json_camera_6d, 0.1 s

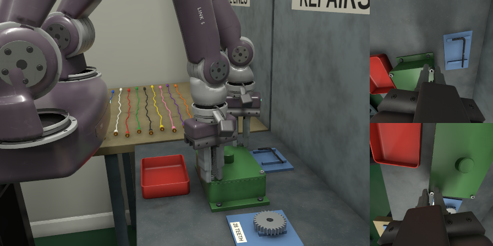R 56 105 729, 5 94 34, 90 -19 39, 16. L 141 45 883, 6 94 35, 98 2 -20, 16. Base. Camera 428, -6 -94 -34
{"right": {"position": [0.056, 0.105, 0.729], "rotation": [-0.428, -0.288, 0.857, 0.902, -0.192, 0.387], "gripper": 0.016}, "left": {"position": [0.141, 0.045, 0.883], "rotation": [0.195, -0.350, 0.916, 0.979, 0.015, -0.203], "gripper": 0.016}, "base": [0.000, 0.000, 0.000]}

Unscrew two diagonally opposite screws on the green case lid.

{"right": {"position": [0.055, 0.105, 0.728], "rotation": [0.071, -0.346, 0.935, 0.996, -0.024, -0.085], "gripper": 0.016}, "left": {"position": [0.140, 0.045, 0.883], "rotation": [0.659, -0.295, 0.692, 0.750, 0.187, -0.634], "gripper": 0.016}, "base": [0.000, 0.000, 0.000]}
